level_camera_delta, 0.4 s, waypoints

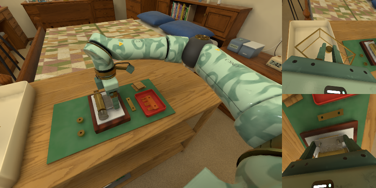R -118 357 331, 1 100 0, 44 0 -90, 89. L -522 232 156, -7 57 82, 100 0 8, 21. Base. Head -31 45. Camera 1226, 0 71 71, 100 0 0

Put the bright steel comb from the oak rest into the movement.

R500500500500501501513 L499500500500500500479 B500500500 E503500
